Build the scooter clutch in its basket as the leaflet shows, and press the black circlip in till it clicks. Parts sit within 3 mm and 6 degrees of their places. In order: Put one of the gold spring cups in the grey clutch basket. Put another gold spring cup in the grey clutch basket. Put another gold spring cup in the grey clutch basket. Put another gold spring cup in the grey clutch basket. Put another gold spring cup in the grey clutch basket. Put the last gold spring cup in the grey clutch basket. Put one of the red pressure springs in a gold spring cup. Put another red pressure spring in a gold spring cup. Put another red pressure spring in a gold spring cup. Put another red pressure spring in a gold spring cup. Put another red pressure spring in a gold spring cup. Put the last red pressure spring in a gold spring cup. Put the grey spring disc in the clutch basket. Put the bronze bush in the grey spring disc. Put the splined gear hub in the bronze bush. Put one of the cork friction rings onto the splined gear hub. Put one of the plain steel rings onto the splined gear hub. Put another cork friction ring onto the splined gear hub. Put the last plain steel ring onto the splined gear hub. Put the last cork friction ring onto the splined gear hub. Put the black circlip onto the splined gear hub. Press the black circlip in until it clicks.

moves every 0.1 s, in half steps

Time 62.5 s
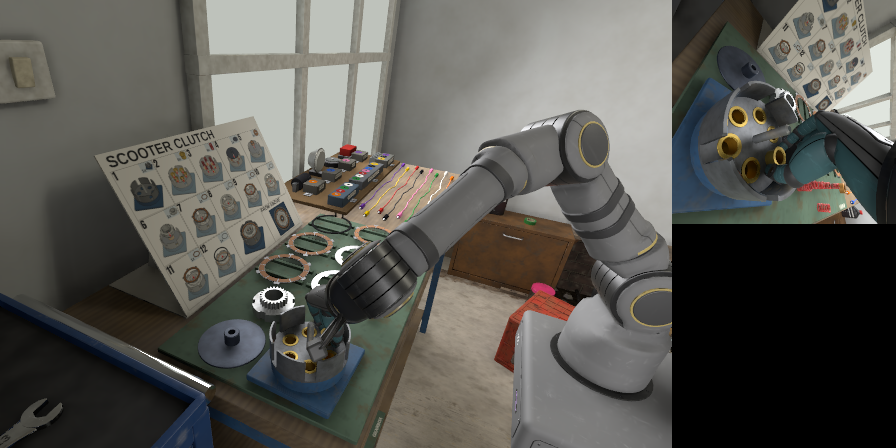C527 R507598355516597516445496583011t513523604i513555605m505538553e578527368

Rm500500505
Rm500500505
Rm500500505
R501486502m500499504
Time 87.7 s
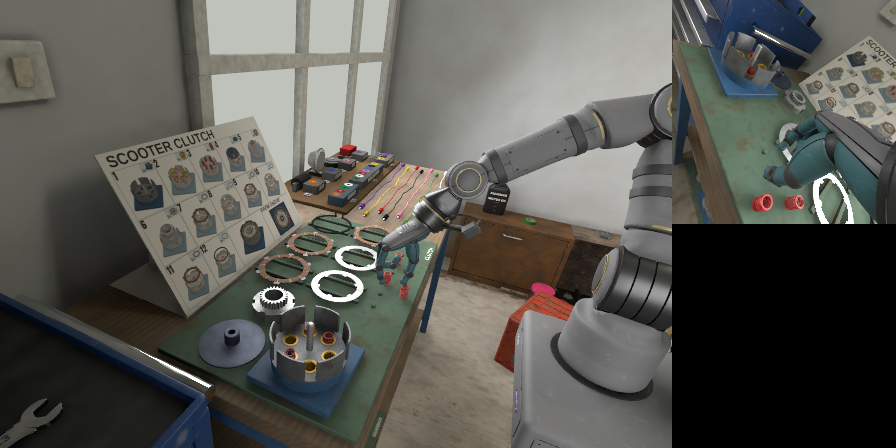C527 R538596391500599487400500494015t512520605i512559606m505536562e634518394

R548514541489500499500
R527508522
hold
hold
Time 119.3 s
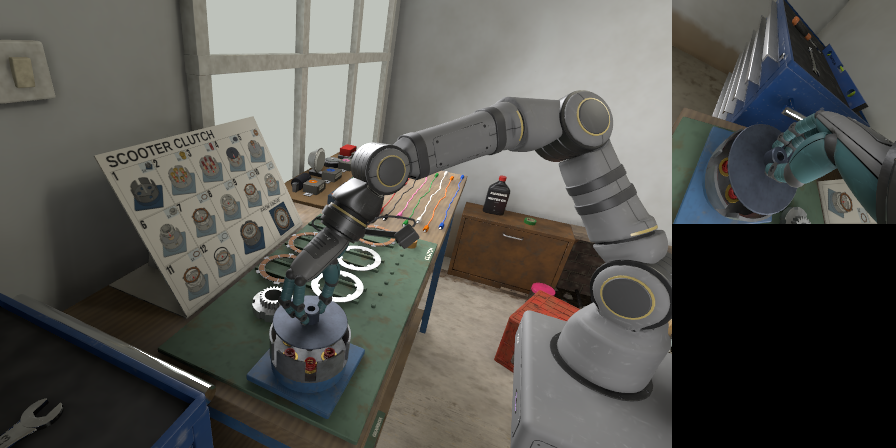C527 R500584350500600500417500444016t513524604i520553606m505552605e593523391

R501500504
R501506504494500502500
R501512502
R501520502
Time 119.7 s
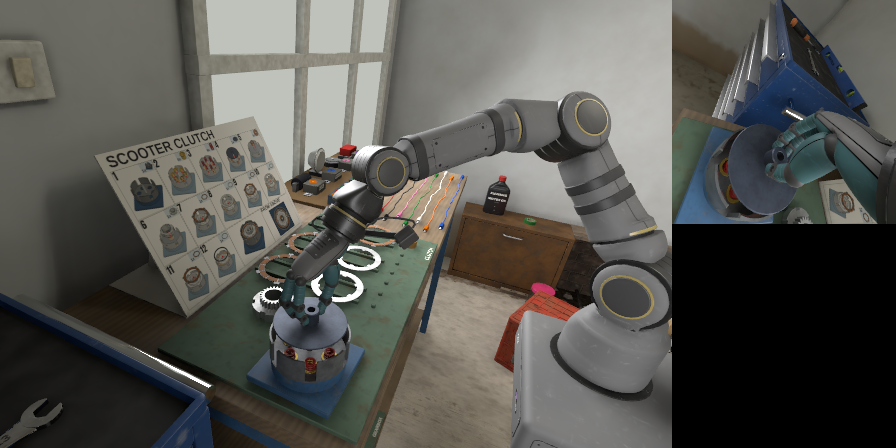C527 R500585351499600498417498444016t513524604i520553606m505552605e593524392

R502526501
R502532501
R500536500
R500534500
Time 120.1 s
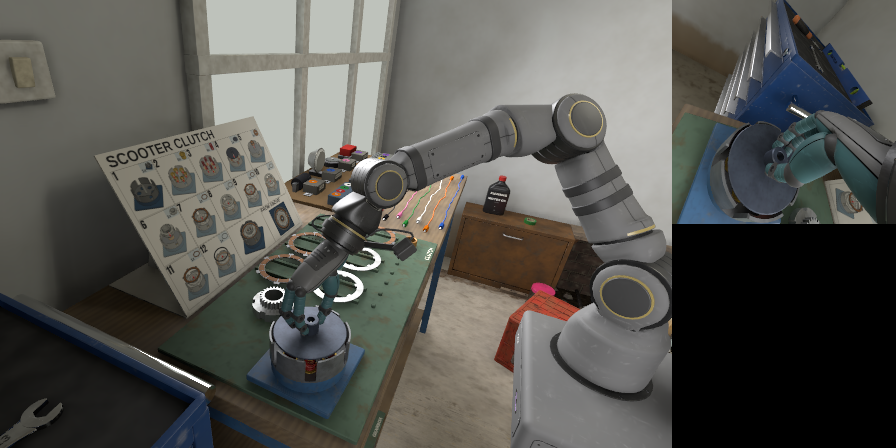C527 R500589351499600498417498444016t513524604i520553606m505552605e593525393

R500528500
R501520502
R501512502
hold
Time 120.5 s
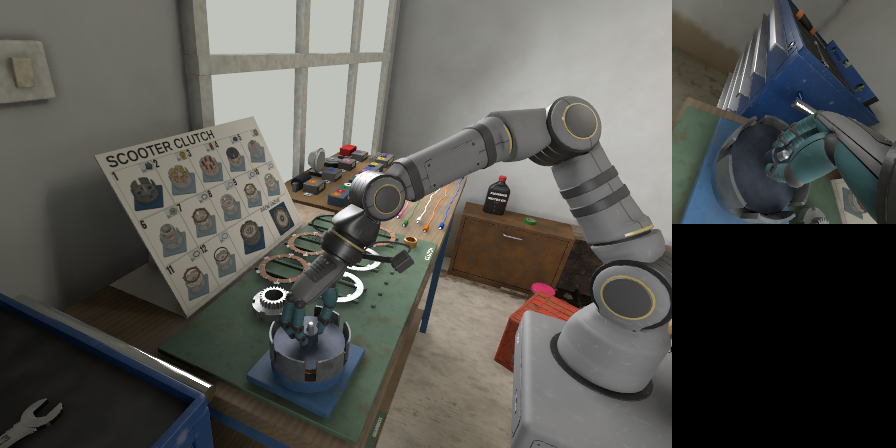C527 R500594351499600498417498444016t513524604i520553606m505552605e591526394

Ri498488496m500491496
hold
hold
hold
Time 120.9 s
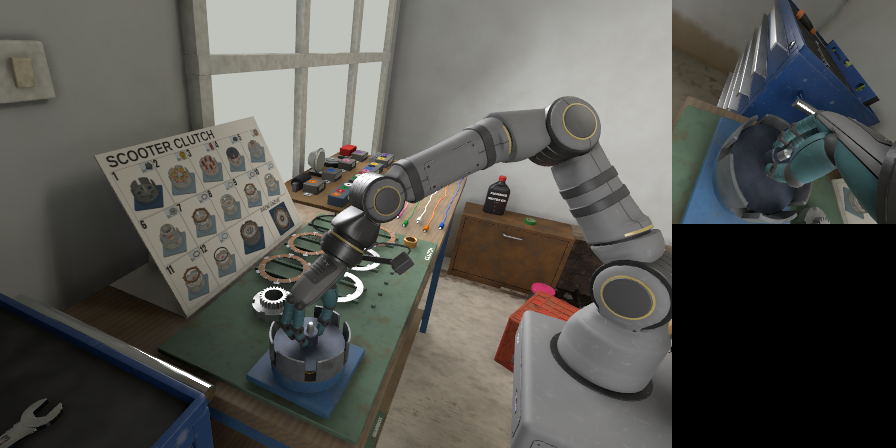C527 R500594351499600498417498444016t513524604i520553606m505552605e591526394

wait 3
R502500501t501511497i499494498m500495498
Rt501500500i500499500m500499500
Rt500499500i500501500m500501500
Rt500499500i500502500m500502500
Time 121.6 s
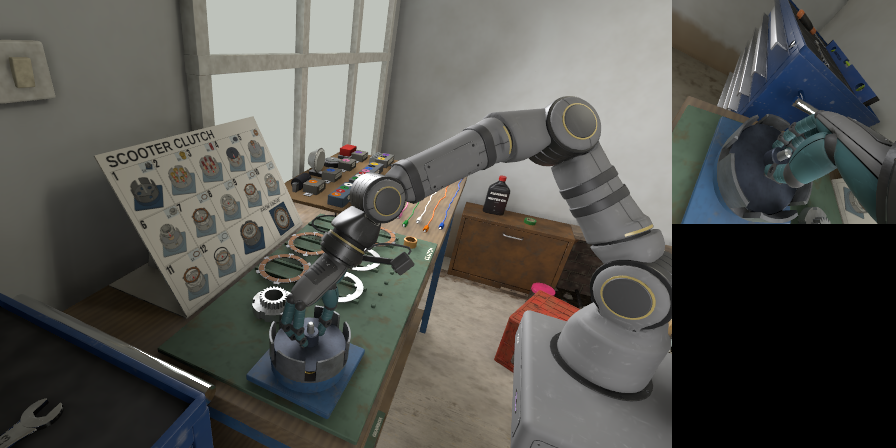C527 R500594351499600498417498444018t513522605i520554606m505553606e591526394

Rt500499500i500502500m500502500
R501494502t500501500i500499500m500500499
R501474502t500495500i500505500m500505500
R502450506500502500500t500490500i500511500m500511500
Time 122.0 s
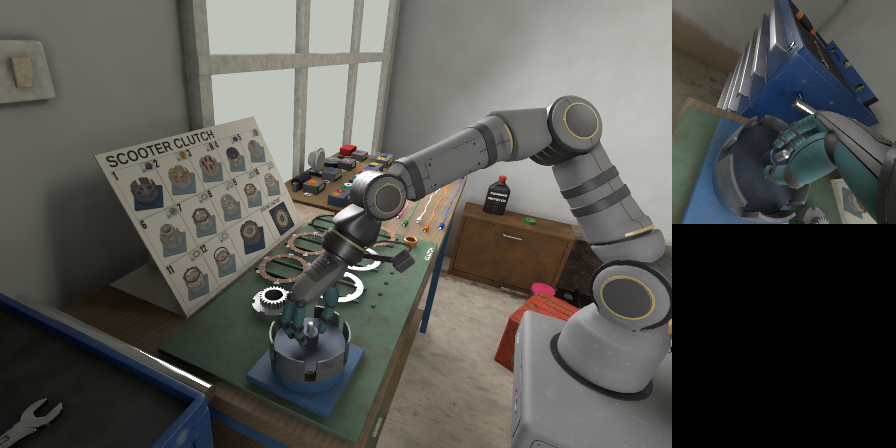C527 R500593351499600498418498443024t513520605i520557606m505557605e592526394

R509438518500508500500t500489500i500512499m500512500
R520442536500518500500t500493500m501509500
R534458557499530498500
R545476575499542498500e575458479
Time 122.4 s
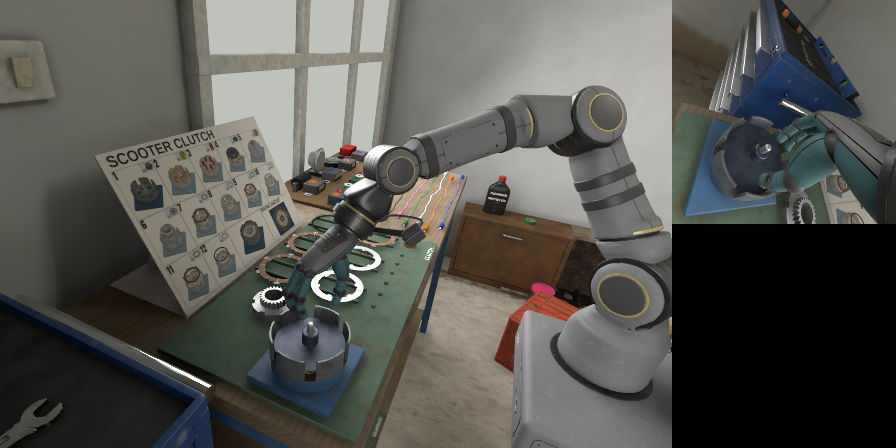C527 R503584356499600498412498452043t513511605i520567605m505567605e598521392

R553494587499550498500e579456470
R556506592501552498500e576460460
R557514594501554498500e570462452
R557518594501554498500
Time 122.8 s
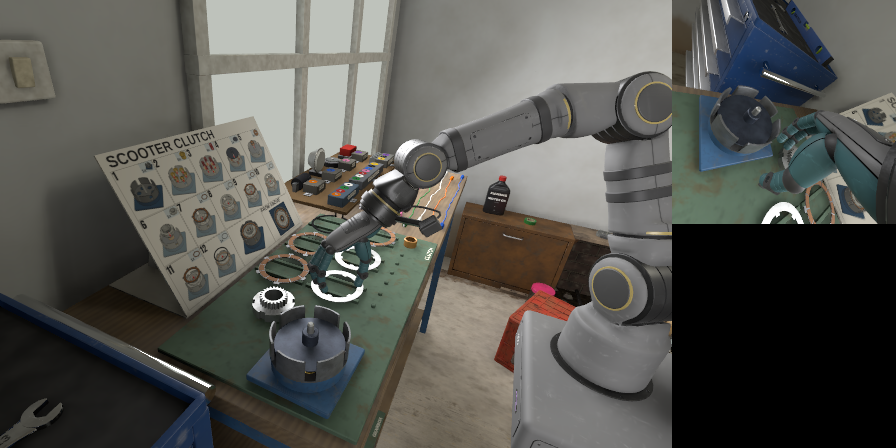C527 R512585370499600498402499479044t513511605i520568605m506568605e610515387

R557520594500554500500
R557520594500552500500
R557520594501554498500
R557520594501554498500
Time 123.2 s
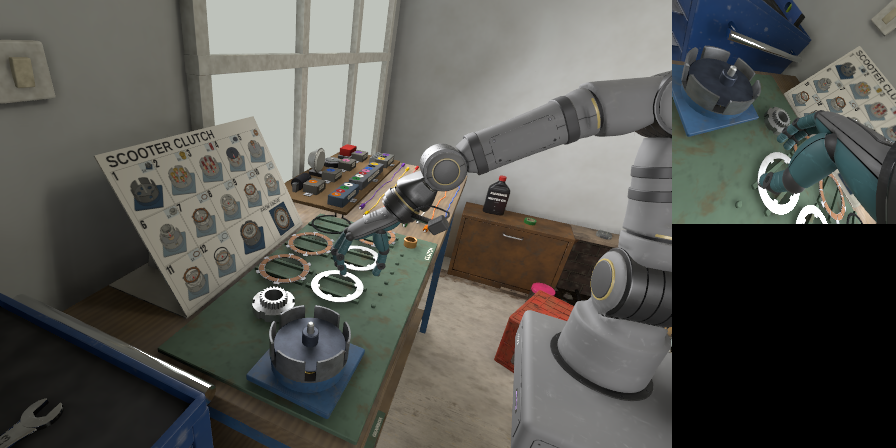C527 R520587385499600498400499507044t513511605i520568605m506568605e618511378

R557520594501554498500
R558520596499554498500
R556520597499554498500
R556518597499554498500
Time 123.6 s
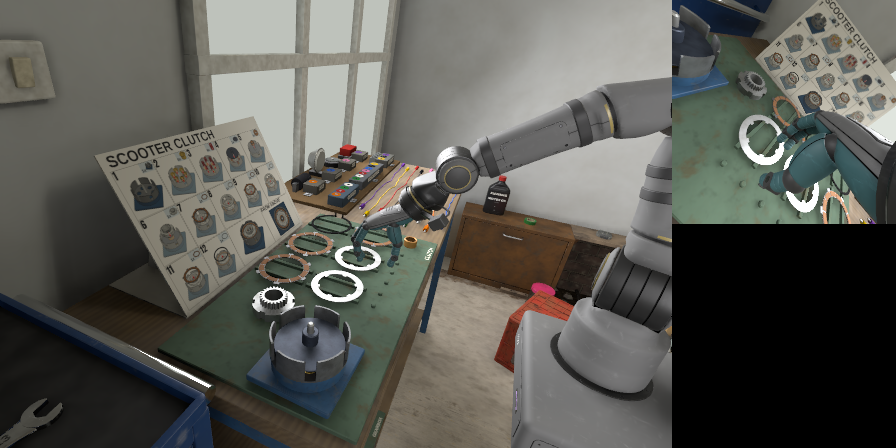C527 R528590398499600498405500532044t513511605i520568605m506568605e622510373

R555518595502554499500
R557518594502554499500
R557518594502554499500
R557518594499552498500
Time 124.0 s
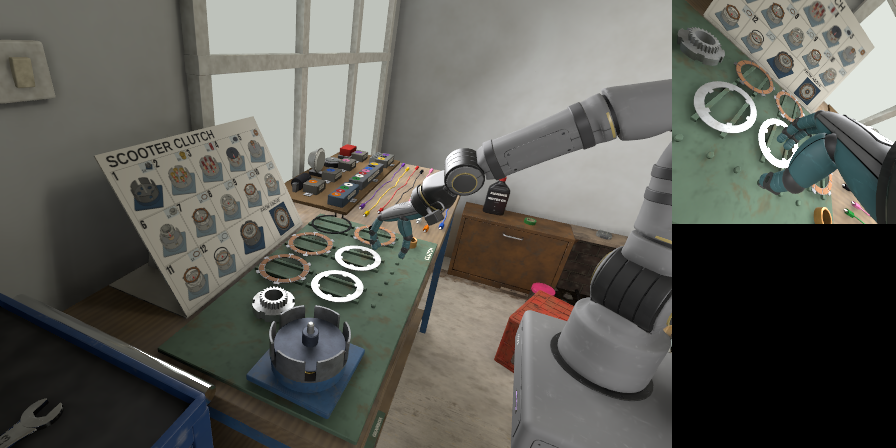C527 R538593414499600499421500561044t513511605i520568605m506568605e623509371

R555518595499552498500
R555518595501554498500
R555518595502554499500
R555518595502554499500
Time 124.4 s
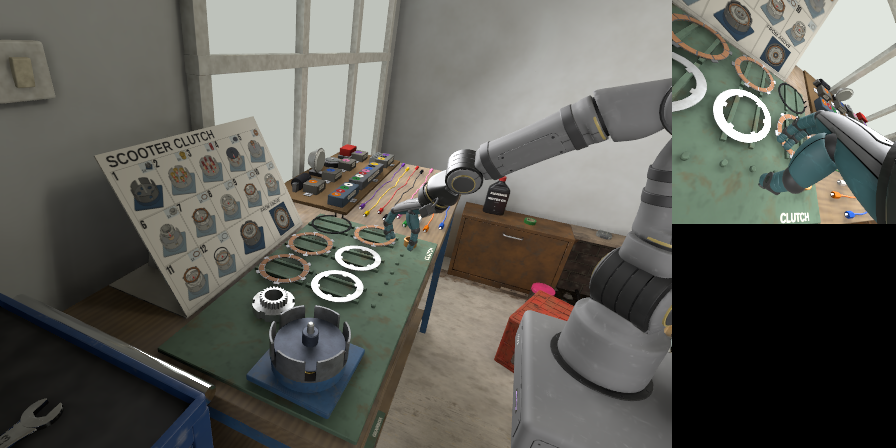C527 R547596429499600499442500581044t513511605i520568605m506568605e619509369

R555518595502554499500
R555518593502552499500
R551516588502548499500
R544514577500542500500
